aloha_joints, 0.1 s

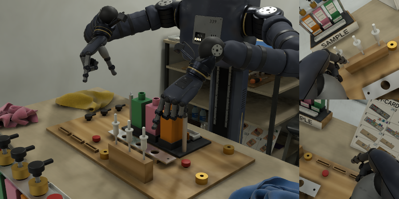R joints 68 43 -55 110 52 -83 73, 584 -141 1002, 6 34 -94, 98 -18 0, 72, tips 15 -12 123, 16 105 124, 6 44 74, -10 40 66, -21 39 60. L joints 72 44 -64 89 65 -66 35, 649 192 951, -3 -17 -99, -98 18 0, 72, tips 15 12 123, 15 -106 124, 6 -44 74, -10 -40 66, -21 -39 60. Torso joints 647. Base. Camera 1445 732 1371, -74 -57 -35, -61 79 0
[1.257, 0.764, -1.120, 1.547, 1.132, -1.155, 0.606, 0.75, 0.015, 0.012, 0.123, 0.015, -0.106, 0.124, 0.006, -0.044, 0.074, -0.010, -0.040, 0.066, -0.021, -0.039, 0.060, 1.182, 0.759, -0.964, 1.925, 0.906, -1.440, 1.278, 0.75, 0.015, -0.012, 0.123, 0.016, 0.105, 0.124, 0.006, 0.044, 0.074, -0.010, 0.040, 0.066, -0.021, 0.039, 0.060, 0.647, 0.000, 0.000, 0.000]

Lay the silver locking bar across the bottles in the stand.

[1.238, 0.763, -1.123, 1.543, 1.120, -1.135, 0.605, 0.55, 0.015, -0.004, 0.124, 0.015, -0.094, 0.125, 0.006, -0.044, 0.074, -0.010, -0.040, 0.066, -0.021, -0.039, 0.060, 1.176, 0.741, -0.975, 1.917, 0.887, -1.436, 1.286, 0.54, 0.015, 0.004, 0.124, 0.016, 0.094, 0.125, 0.006, 0.044, 0.074, -0.010, 0.040, 0.066, -0.021, 0.039, 0.060, 0.647, 0.000, 0.000, 0.000]
